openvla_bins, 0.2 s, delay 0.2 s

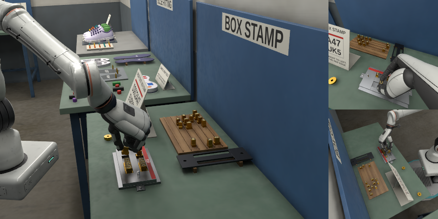R -115 110 1117, -18 73 65, 98 6 21, 2, tips 21 49 177, 23 82 178, 9 63 95, -14 59 84, -30 57 76. Base. Camera 563, -4 -94 -35

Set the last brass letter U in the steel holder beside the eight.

129 134 129 126 130 129 0 128 128 128 128 128 128 128 128 128 128 128 128 128 128 128 128 128 128
